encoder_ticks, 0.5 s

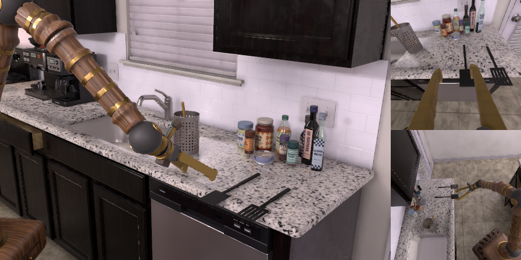R joints 11 20 116 73 53 55, 837 84 111, 40 70 -59, 87 -48 1, 98. Camera 981 -1224 684, -11 94 -31, 99 12 1
2178,2279,3364,2879,2654,2673,98

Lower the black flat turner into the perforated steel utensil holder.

2203,2319,3381,2961,2619,2613,98
